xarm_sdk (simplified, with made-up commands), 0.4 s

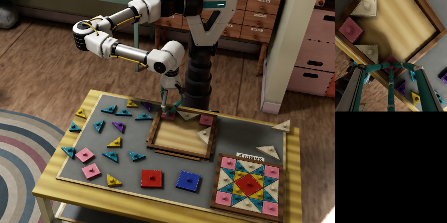R 416 -224 866, 2 1 -100, -7 -100 -1, 8, tips 0 -10 198, 8 5 199, -10 6 199. Base. Camera 1578 -434 1992, -71 13 -69, 13 99 5
arm.set_servo_cartesian([415.7, -224.0, 865.7, -179.6, -1.1, -4.1])
arm.set_gripper_position(41)
arm.move_thumb(0.0, -10.1, 198.5)
arm.move_index(8.2, 5.1, 198.8)
arm.move_middle(-10.4, 6.2, 198.7)
base.move(0.0, 0.0, 0.0)

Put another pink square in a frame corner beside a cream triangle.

arm.set_servo_cartesian([406.9, -223.6, 857.9, -179.5, -1.2, -4.0])
arm.set_gripper_position(84)
arm.move_thumb(0.0, 10.4, 190.2)
arm.move_index(-16.2, -9.0, 187.1)
arm.move_middle(13.8, -9.5, 186.7)
base.move(0.0, 0.2, 0.0)
